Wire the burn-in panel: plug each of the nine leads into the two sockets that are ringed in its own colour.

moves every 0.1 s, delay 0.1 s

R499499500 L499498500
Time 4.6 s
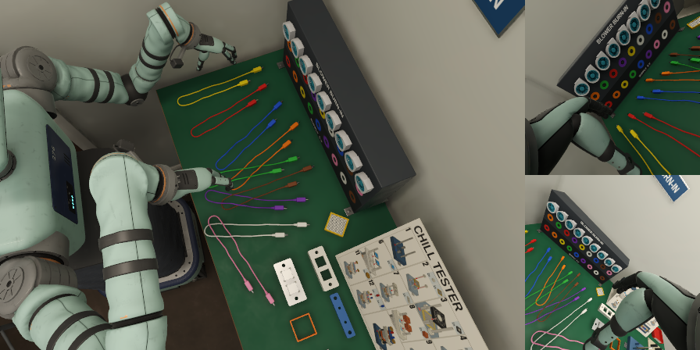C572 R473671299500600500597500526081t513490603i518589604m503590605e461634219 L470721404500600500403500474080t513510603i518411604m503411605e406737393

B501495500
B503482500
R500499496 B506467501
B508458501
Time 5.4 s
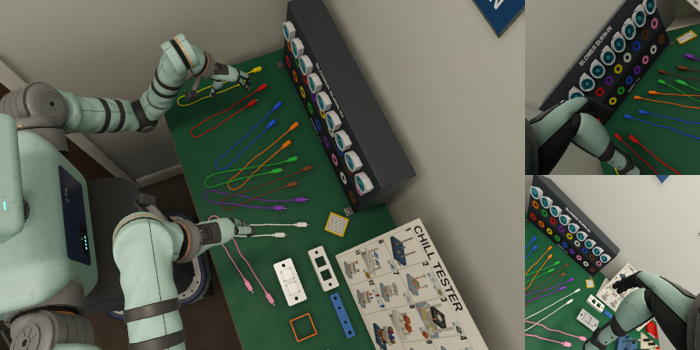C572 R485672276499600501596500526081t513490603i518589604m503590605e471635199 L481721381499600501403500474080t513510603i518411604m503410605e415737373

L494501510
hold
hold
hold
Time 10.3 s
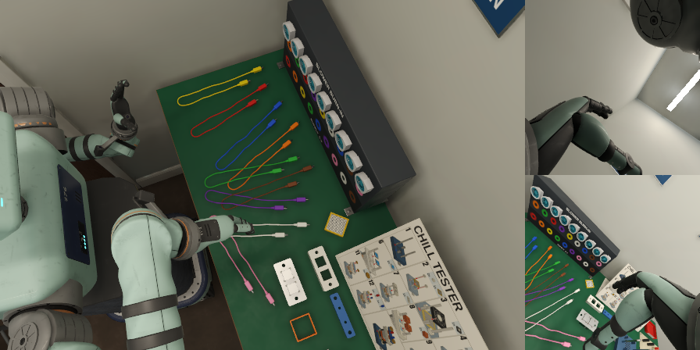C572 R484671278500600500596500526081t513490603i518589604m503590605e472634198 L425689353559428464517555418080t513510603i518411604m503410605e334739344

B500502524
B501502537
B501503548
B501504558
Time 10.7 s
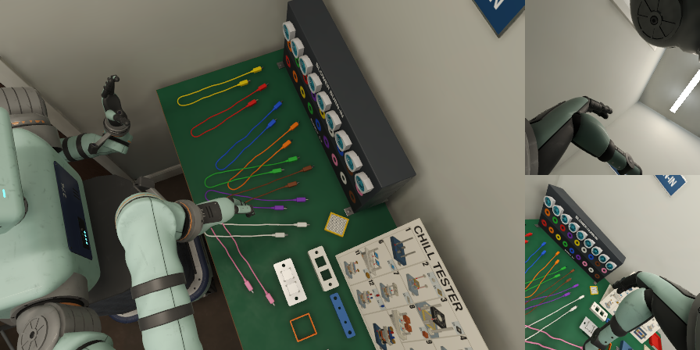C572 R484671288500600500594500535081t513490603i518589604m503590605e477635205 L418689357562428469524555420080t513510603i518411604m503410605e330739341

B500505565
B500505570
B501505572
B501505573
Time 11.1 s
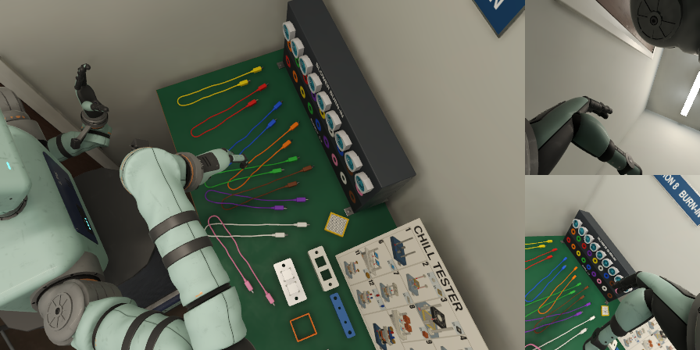C572 R479671314500600500583500556081t513490603i518589604m503590605e493634234 L399689366567428484542555428080t513510603i518411604m503410605e316739329

B501505571
B501505567
B500504561
B500504551
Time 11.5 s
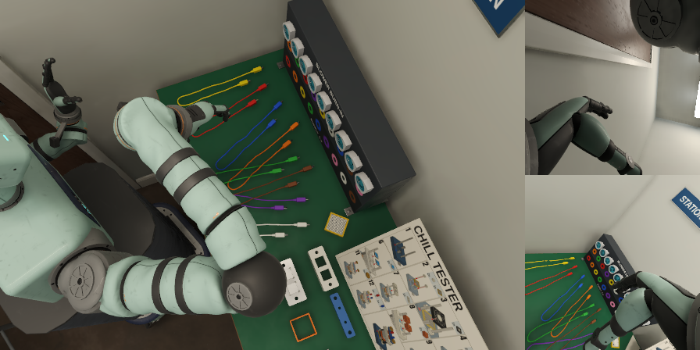C572 R470671336500600500570500572081t513490603i518589604m503590605e501634260 L381689370569428499556555438080t513510603i518411604m503410605e308739316

B501503541
B501502530
B500501517
hold
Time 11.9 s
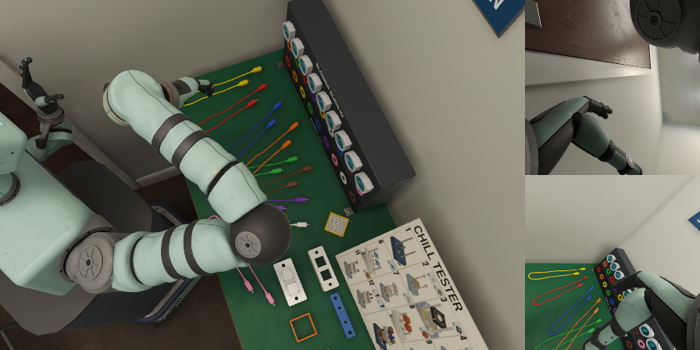C572 R464671344500600500563500578081t513490603i518589604m503590605e502634272 L373689371569428505562555444080t513510603i518411604m503410605e305739310

hold
B500500500
R499499499500500501500
R496502499499500503500
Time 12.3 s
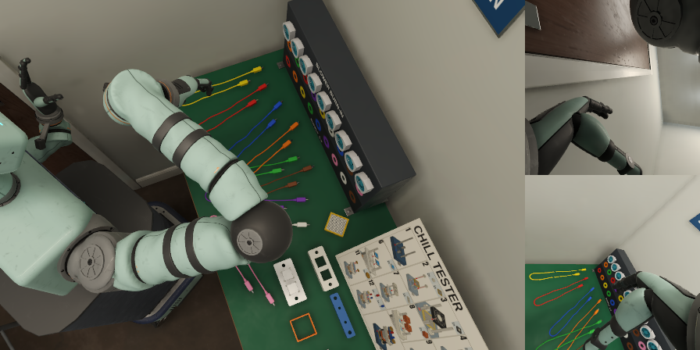C572 R464671344500600500562500578081t513490603i518589604m503590605e502634273 L373689370569428506562555444080t513510603i518411604m503410605e304739309

R493505499497501506500e500501502
R489506498496502510500e500500502
R485508496495502514500e501503502
R480510494493503518500e502504502
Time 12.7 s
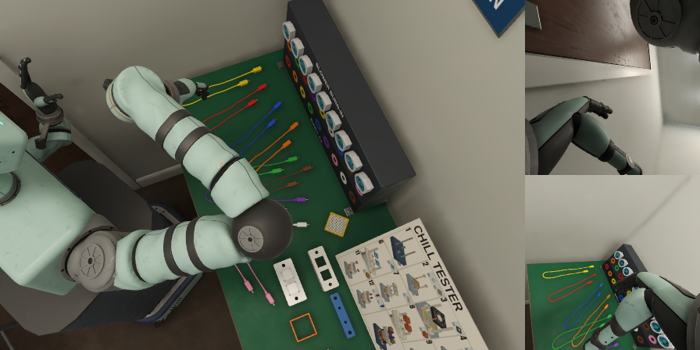C572 R460674344487599495563512577081t513490603i518589604m503590605e502635274 L373689370569428506562555444080t513510603i518411604m503410605e305739309

R476511493491505522500e502505503
R472508494490507526500e502505503
R468505494489509529500e503506502
R465499494487512533500e502507504
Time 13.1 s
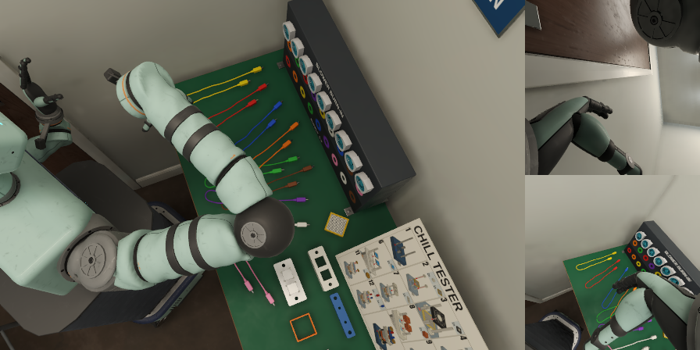C572 R446679341447583484558549565081t513490603i518589604m503590605e503638275 L373689370569428506562555444080t513510603i518411604m503410605e305739309

R463493496484515536500e503508504
R463486500482518539500e503509505
R466478505479521541500e505511503
R471470511476524542500e504511504
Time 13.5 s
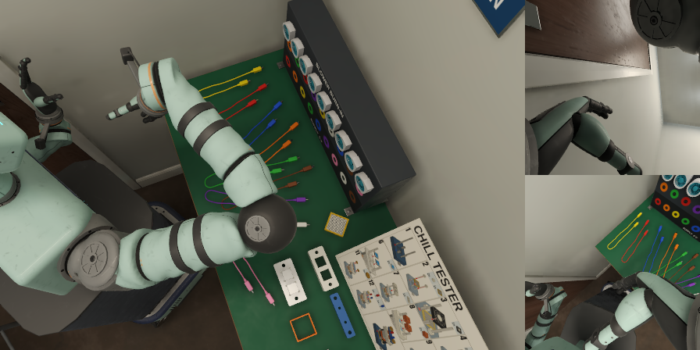C572 R429672341407535488529590532081t513490603i518589604m503590605e505641277 L373689370569428506562555444080t513510603i518411604m503410605e304738309

R479465519473526543500e504512504
R489462527469528544500e504511503
R500463535466529545500e504512503
R511466542463530544500e504514504
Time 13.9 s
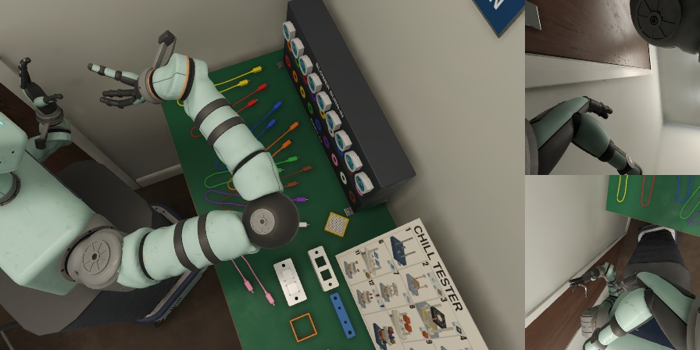C572 R423656352405479522477597492081t513490603i518589604m503590605e506644279 L373689370569428506562555444080t513510603i518411604m503410605e304739309

R524474548461530543500e504515504
R538480553465532541500e503509500
R553487556471536536500e501502498
R564497554474539530500e501500496
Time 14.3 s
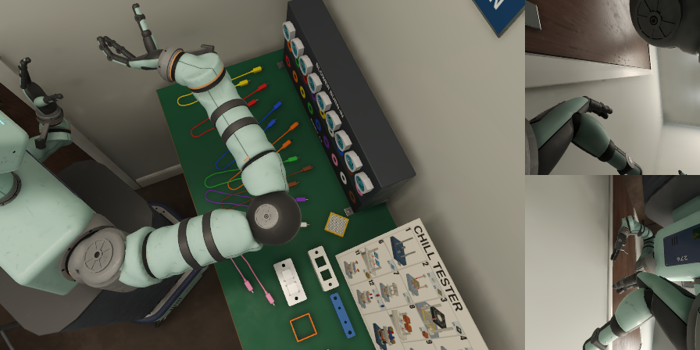C572 R438645377452459578417551476081t513490603i518589604m503590605e507649281 L373689370569428506562555444080t513510603i518411604m503410605e304739309

R570508545474539525500e501501496
R571518534474536523500e501501496
R567526522474533522500e500497495
R561531512473530520500e500497495
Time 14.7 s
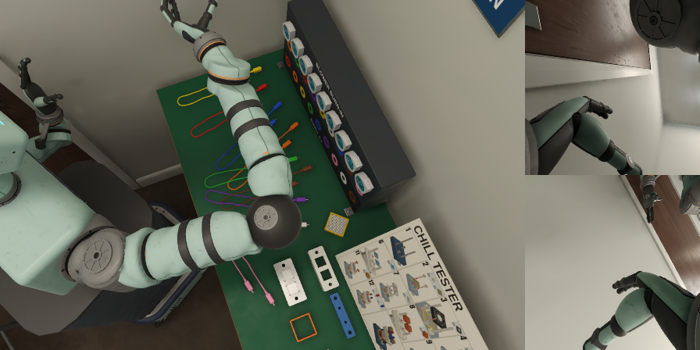C572 R475653397521494598403508522081t513490603i518589604m503590605e507648279 L373689370569428506562555444080t513510603i518411604m503410605e304739309

R552534502473527519500e501501497
R543534495475523517500e501501497
R536531490478520515500e500499498
R527528488480516514500e500499498
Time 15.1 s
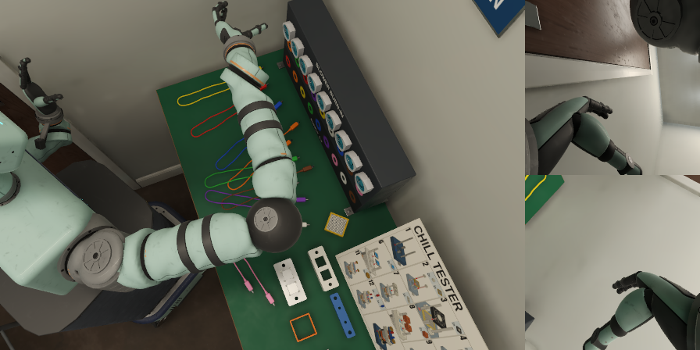C572 R494669396547534582414498550081t513490603i518589604m503590605e507648278 L373689370569428506562555444080t513510603i518411604m503410605e304738309

R519523487483513512500
R513518488486510510500
R509512490489507507500
R505507492493504504500
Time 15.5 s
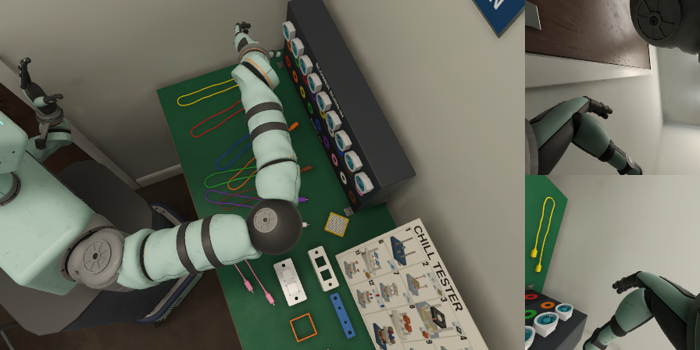C572 R502680390551560561425498566081t513490603i518589604m503590605e507647277 L373689370569428506562555444080t513510603i518411604m503410605e304738309

R501504495496503503500
hold
R499498500500500500500
R499498500
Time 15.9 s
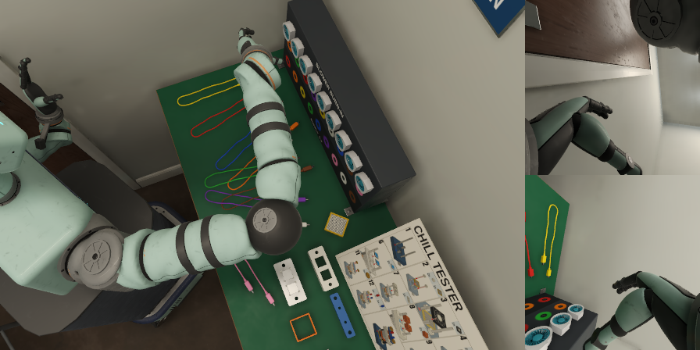C572 R503682388551565556427499568081t513490603i518589604m503590605e507646277 L373689370569428506562555444080t513510603i518411604m503410605e304738309

hold
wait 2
R498497499
hold
hold
